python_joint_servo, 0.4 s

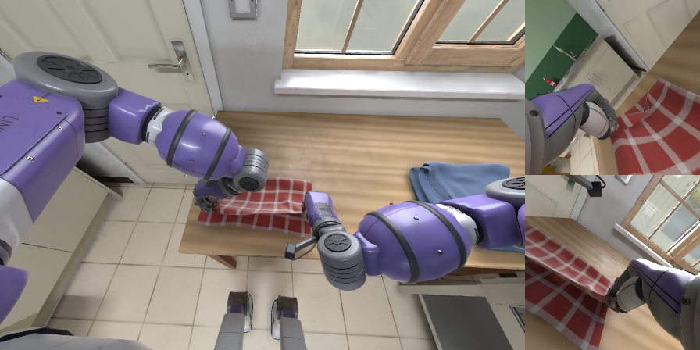R joints 79 45 -120 140 -13 -97 111, 327 -115 867, 24 0 -97, 97 -2 24, 0, tips 12 43 124, 21 49 125, 2 49 126, -12 47 122. L joints 104 22 -122 113 76 -104 172, 337 160 868, -18 13 -98, -20 -97 -9, 0, tips 17 -45 122, 21 -58 125, 4 -58 125, -12 -53 122. Torso joints 478. Base. Head 3 57. Camera 132 3 1354, 54 3 -84, 5 -100 0
right.servo_j([1.379, 0.789, -2.093, 2.443, -0.228, -1.686, 1.933])
right.gripper.move(0.000)
right.move_thumb(0.012, 0.043, 0.124)
right.move_index(0.021, 0.049, 0.125)
right.move_middle(0.002, 0.049, 0.126)
right.move_ring(-0.012, 0.047, 0.122)
left.servo_j([1.813, 0.376, -2.136, 1.968, 1.329, -1.820, 3.003])
left.gripper.move(0.000)
left.move_thumb(0.017, -0.045, 0.122)
left.move_index(0.021, -0.058, 0.125)
left.move_middle(0.004, -0.058, 0.125)
left.move_ring(-0.012, -0.053, 0.122)
torso.move(0.478)
base.move(0.000, 0.000, 0.000)
head.move(0.051, 1.001)

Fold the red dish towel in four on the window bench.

right.servo_j([1.317, 0.762, -2.136, 2.415, -0.301, -1.716, 1.964])
right.move_thumb(0.018, 0.071, 0.110)
right.move_index(0.019, 0.031, 0.117)
right.move_middle(0.005, 0.038, 0.120)
right.move_ring(-0.012, 0.048, 0.122)
left.servo_j([1.613, 0.452, -1.994, 2.005, 1.151, -1.971, 3.009])
left.move_thumb(0.018, -0.065, 0.111)
left.move_index(0.020, -0.041, 0.118)
left.move_middle(0.004, -0.051, 0.121)
